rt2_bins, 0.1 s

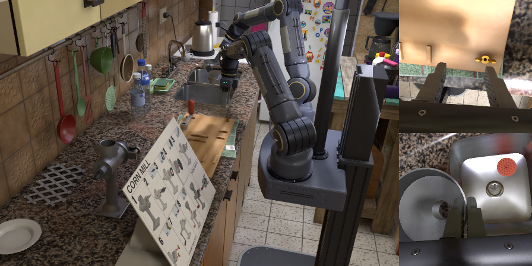R 477 -526 209, 50 7 -86, 1 -100 -8, 4. L 369 -233 115, 4 9 -99, 0 -100 -9, 48. Base. Camera 68 1459 853, 21 -86 -46, -97 -25 3

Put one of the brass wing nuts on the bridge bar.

0 128 128 128 128 128 128 255 125 122 124 123 130 129 143 128 128 128
